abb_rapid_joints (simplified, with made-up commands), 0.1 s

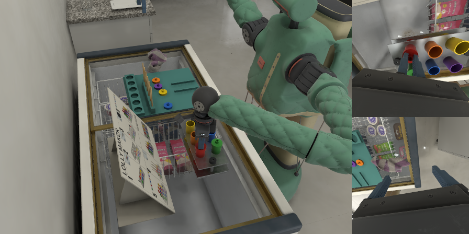R joints -11 117 24 103 119 -94 23, 631 -555 273, 0 0 -100, 0 -100 0, 110. L joints 116 67 -105 120 -77 93 -155, 641 355 104, 1 0 -100, -44 -90 0, 13. Torso joints 474. Base. Camera 967 1026 906, -24 -70 -67, -95 32 0
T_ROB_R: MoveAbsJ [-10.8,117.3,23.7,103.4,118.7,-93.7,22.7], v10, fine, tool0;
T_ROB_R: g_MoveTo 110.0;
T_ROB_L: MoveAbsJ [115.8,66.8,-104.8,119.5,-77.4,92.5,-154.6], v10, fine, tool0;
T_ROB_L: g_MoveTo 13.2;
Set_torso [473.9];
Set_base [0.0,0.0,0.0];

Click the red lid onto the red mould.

T_ROB_L: MoveAbsJ [115.6,66.7,-104.9,119.5,-77.5,92.4,-154.6], v10, fine, tool0;
T_ROB_L: g_MoveTo 28.2;
